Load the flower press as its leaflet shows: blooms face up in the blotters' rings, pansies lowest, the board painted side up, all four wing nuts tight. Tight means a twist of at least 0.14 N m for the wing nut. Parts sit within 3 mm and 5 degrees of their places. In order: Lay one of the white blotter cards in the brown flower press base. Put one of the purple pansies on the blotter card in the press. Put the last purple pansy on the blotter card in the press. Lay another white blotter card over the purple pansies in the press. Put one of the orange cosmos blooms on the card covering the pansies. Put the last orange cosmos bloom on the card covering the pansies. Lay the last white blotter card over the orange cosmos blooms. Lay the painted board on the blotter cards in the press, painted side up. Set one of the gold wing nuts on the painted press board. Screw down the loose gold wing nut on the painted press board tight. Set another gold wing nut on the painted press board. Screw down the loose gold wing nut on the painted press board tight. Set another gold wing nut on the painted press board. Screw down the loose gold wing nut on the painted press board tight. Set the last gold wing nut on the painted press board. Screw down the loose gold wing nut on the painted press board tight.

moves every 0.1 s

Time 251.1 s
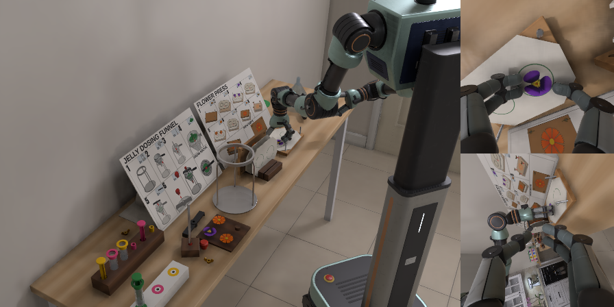C534 R613774741408525469527596497016t500483646i512516646m488516647e694718696 L557806718500600500409500459043t500531629i512471630m488471630e586721648

Lt500496500i500503500m500504500
L501499499t500497500i500501500m500501499
Lt500497501i500503501m500503500
Lt500499500i500501500m500501500
Lt500498499i500502499m500503499
Lt500501500i500501500m500501500
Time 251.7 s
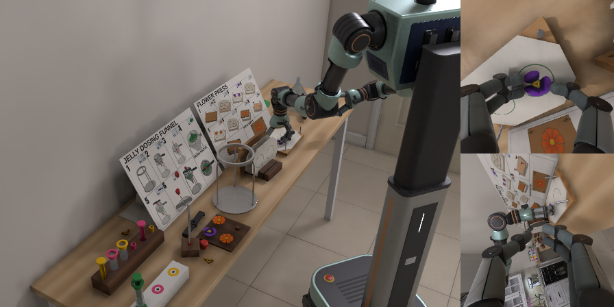C534 R613774741408525469527596497016t500483646i512516646m488516647e694718696 L557806718500600500409500459036t500527629i512474630m488474630e586721648

Lt500499500i500502500m500502500
L502498499t500496499i500504499m500503499
L504498498i500504499m500504499
Lm500503499
Lt500497499i500502500m500502500
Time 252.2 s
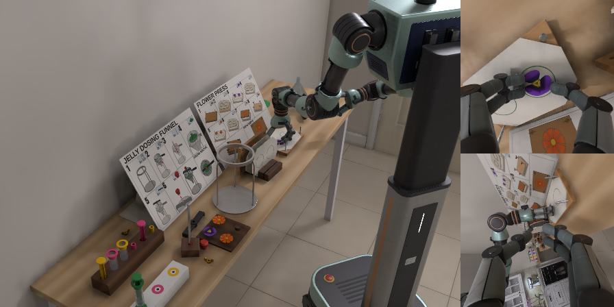C534 R613774741408525469527596497016t500483646i512516646m488516647e694718696 L558805718500600500409500459035t500527630i512474630m488475630e587721648

Lt500499500i500501500m500501500
Lt500501500i500499500m500499500
Lt500503500i500498500m500498500
Lt500504501i500496500m500496500
Lt500504500i500496500m500495500
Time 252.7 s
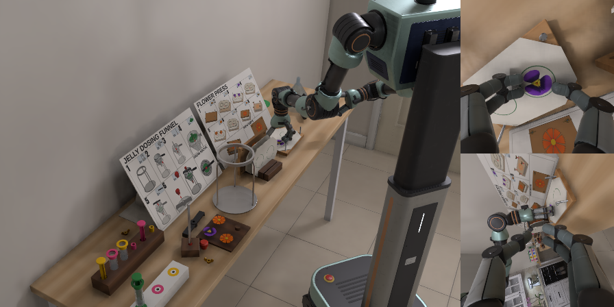C534 R613774741408525469527596497016t500483646i512516646m488516647e694718696 L558805718500600500409500459041t500530630i512472631m488472631e587721648

hold
Li500498500
hold
hold
L501488499
L502477499500499500500t500503503i500497503m500497503
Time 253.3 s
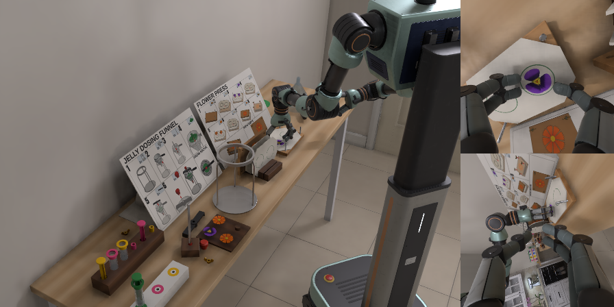C534 R613774741408525469527596497016t500483646i512516646m488516647e694718696 L558802718500600500409500459045t500532630i512469631m488469631e587721647

L506472497500493501500
L513474494499486502500t500502501i500497502m500497502
L519478490498476503500t500501500
L524483484498467504500
L524489473499462504500
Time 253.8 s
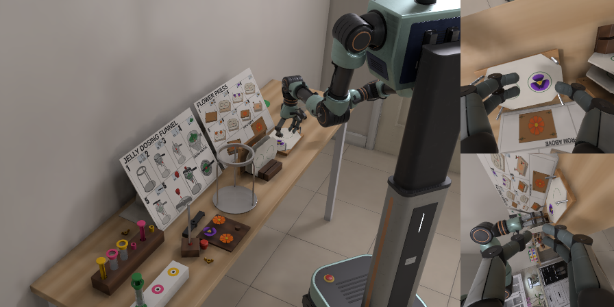C534 R613774741408525469527596497016t500483646i512516646m488516647e694718696 L567791713496600497432495426052t500535632i512466633m488466633e595724641

L521493463499462504500
L515498453499466503500
L509503444499471502500
L502508438499481502500
L497511438498491501500
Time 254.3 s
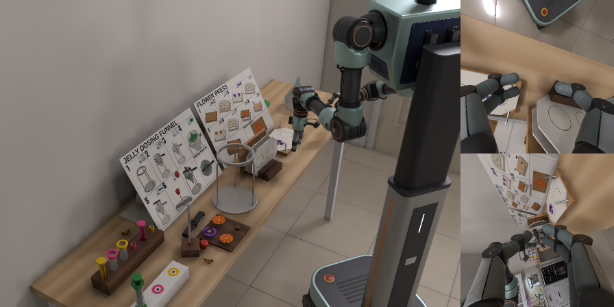C534 R613774741408525469527596497016t500483646i512516646m488516647e694718697 L572792685493600493476492403052t500535632i512466633m488466633e604725618

L493513438498499501500
L490513438498505501500
L488513439498510501500
L487512439498513501500
L485511439498515500500
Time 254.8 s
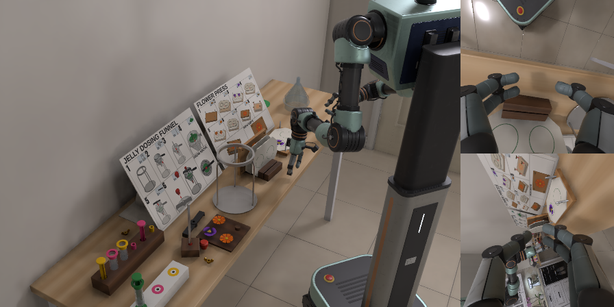C534 R613774741408525469527596497016t500483646i512516646m488516647e694718697 L566799653490599491463488408052t500535632i512466633m488466633e596718590

L484510438497518499500
L483508439497520499500
L482507438497520498500
L481506441498519497500
L478504441497519496500
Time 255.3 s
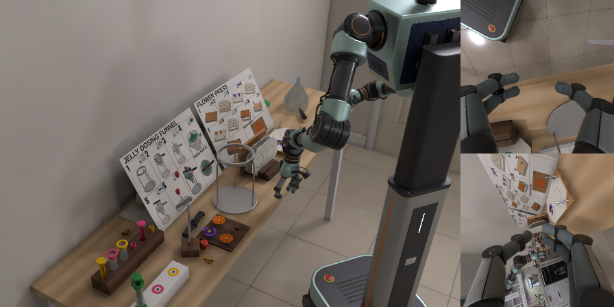C534 R613774741408525469527596497016t500483646i512516646m488516647e694718697 L556804621491599490433486427052t500535632i512466633m488466633e578699568

L475502442497516496500
L471501444498513496500
L467499448498507496500
L461497450498502497500
L457495457498494500500
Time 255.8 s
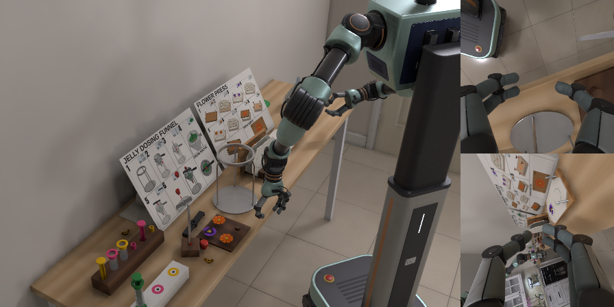C534 R613774741408525469527596497016t500483646i512516646m488516647e694718697 L538804593496599487422488438052t500535632i512466633m488466633e557678564

L452493460498487502500
L450492467500479504500
L447491472501473506500
L449490478502467507500
L451489483503464508500
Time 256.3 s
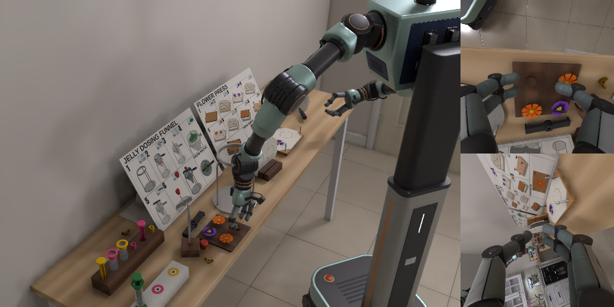C534 R613774741408525469527596497016t500483646i512516646m488516647e694718697 L513800579494599485453484413052t500535632i512466633m488466633e544670570

L456489488504462508500
L462490492506462508500
L468491494507463507500
L471491496508463506500
L477492499508467504500
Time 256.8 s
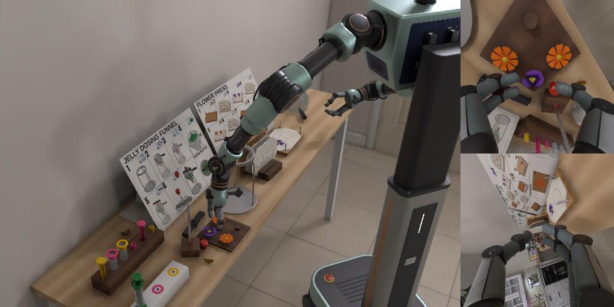C534 R613774741408525469527596497016t500483646i512516646m488516647e694718697 L491795575490599491528494404052t500535632i512466633m488466633e541670574

L482493501507473504500
L491496500504485502500
hold
hold
L502498500500500501500
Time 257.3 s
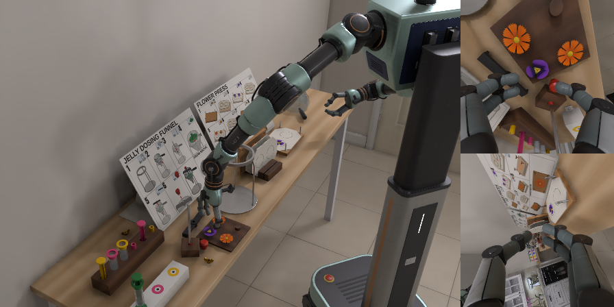C534 R613774741408525469527596497016t500483646i512516646m488516647e694718697 L487794576490599495546500411052t500535632i512466633m488466633e540671575

hold
L501499499
hold
hold
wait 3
L502498500
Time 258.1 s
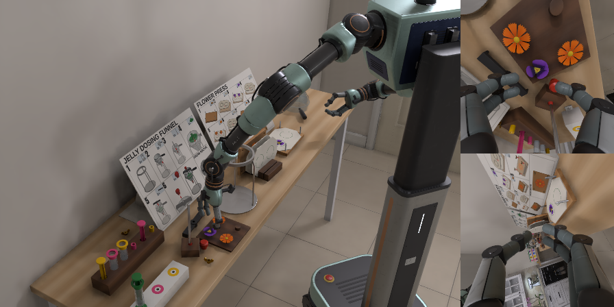C534 R613774741408525469527596497016t500483646i512516646m488516647e694718697 L487794575489599495546500411052t500535632i512466633m488466633e540671575

hold
hold
hold
L501508499
L501517499
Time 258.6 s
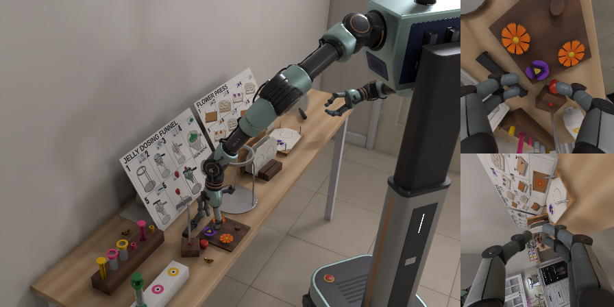C534 R613774741408525469527596497016t500483646i512516646m488516647e694718697 L487797575489599495546500411052t500535632i512466633m488466633e541673575

L501522499
L501522500
L502519500
L502513500
L501506499
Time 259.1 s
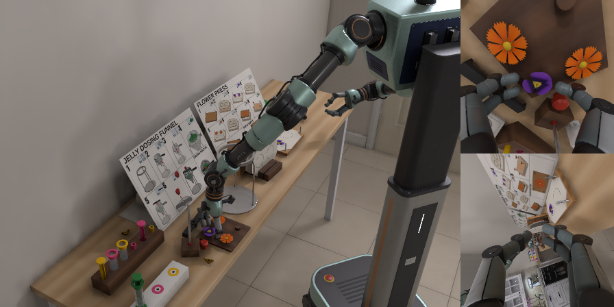C534 R613774741408525469527596497016t500483646i512516646m488516647e694718697 L487807576489599495546500411052t500535632i512466633m488466633e547688580

L501502499
L501499499500500500500
hold
hold
Lt500495497i500504497m500504497
Lt500494497i500505497m500505497
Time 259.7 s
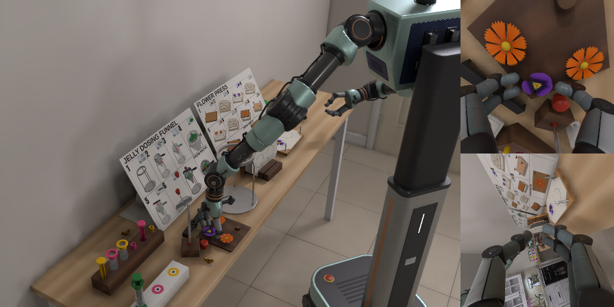C534 R613774741408525469527596497016t500483646i512516646m488516647e694718697 L487807576490599495546500411050t500534631i512467633m488467633e547689581

Lt500495498i500505498m500505498
Li500504500m500505500
Li500505500m500505500
Lt500495500i500501500m500500499
Lt500494499i500501499m500500499
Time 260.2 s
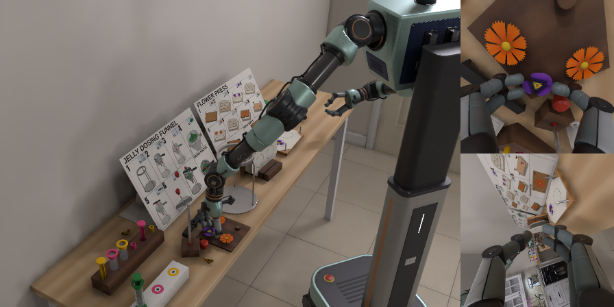C534 R613774741408525469527596497016t500483646i512516646m488516647e694718697 L487807576489599495546500411038t500529629i512473631m488474631e547689581

Lt500499500i500501500m500501500
Lt500500499i500503499m500504499
Li500504499m500505499
Lt500498499
Lm500503500
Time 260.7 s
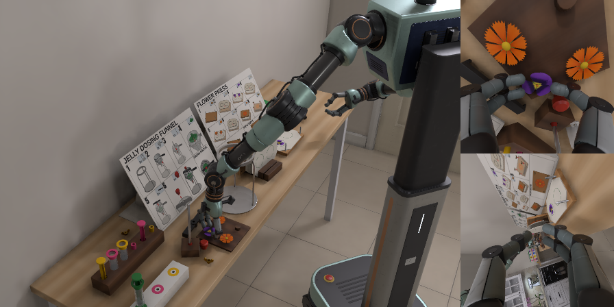C534 R613774741408525469527596497016t500483646i512516646m488516647e694718697 L487807576489599495546500411036t500528629i512475630m488474630e547689581

Lt500496500m500503500
Lt500496499i500502500m500504499
Lt500496499i500503500
L501498500t500497499i500502500
L501489499
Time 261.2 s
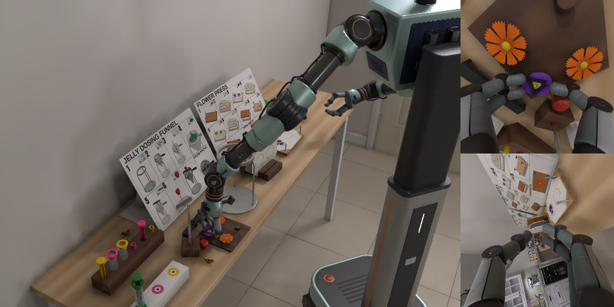C534 R613774741408525469527596497016t500483646i512516646m488516647e694718697 L487807576490599495546500411035t500527629i512476631m488475631e547689581

L503481499499502500500t500498499m500503499
L510481500496514499500i500501499
L517487502493526497500
L523493503492533496500t500499500i500501500m500502500
L528497505492537494500i500500501
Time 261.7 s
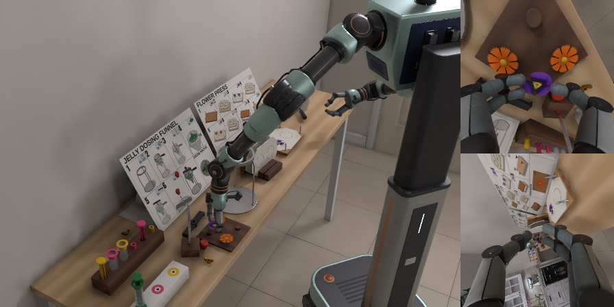C534 R613774741408525469527596497016t500483646i512516646m488516647e694718697 L493800576490599489515491402035t500527629i512475630m488475630e544676574

L532499506493538494500
L535500508495539493500
L538502510496538493500i500501499m500501499
L541503512497538492500
L543504515498538492500t500500499
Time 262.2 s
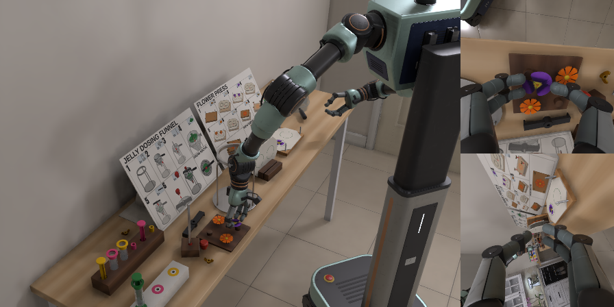C534 R613774741408525469527596497016t500483646i512516646m488516647e694718697 L509801580493599486453484413035t500528630i512475631m488475631e544671571

L543504518500537493500
L544505522501537494500
L545505526502538494500t500499500
L544505532502537495500t500498500m500501500
L544505539503538496500i500501500
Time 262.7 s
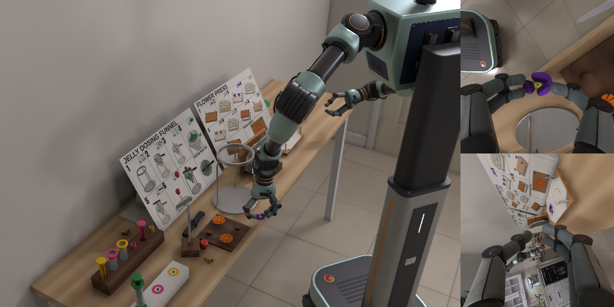C534 R613774741408525469527596497016t500483646i512516646m488516647e694718697 L532804592496599490407492465035t500528629i512476630m488475630e553676565

L541504544503536497500
L538503548503534499500
L535501553503531500500
L531499554502528500500
L528496557501526500500
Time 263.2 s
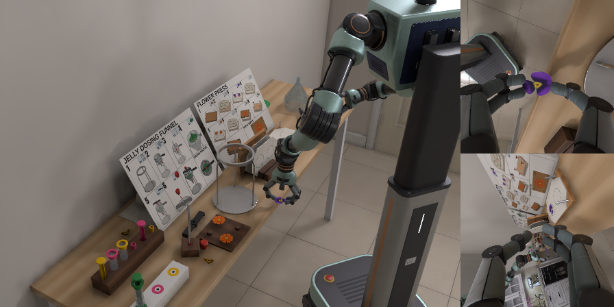C534 R613774741408525469527596497016t500483646i512516646m488516647e694718697 L552806617495600498403495525035t500528630i512476631m488475630e571692565

L526493557501525500500
L523490556501522500500
L521489559501521500500t500499500
L519487559501519500500
L517486559500517499500
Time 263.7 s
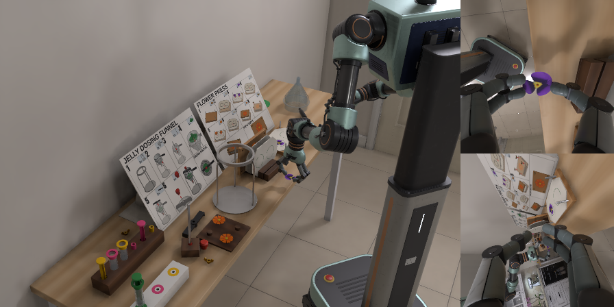C534 R613774741408525469527596497016t500483646i512516646m488516647e694718697 L565801651494600502424494565035t500528630i512476631m488475630e589712580

L515486559500515498500i500499500
L513486560500513498500
L511487560501511498500
L509489561500508498500i500501500
L506492561500505498500
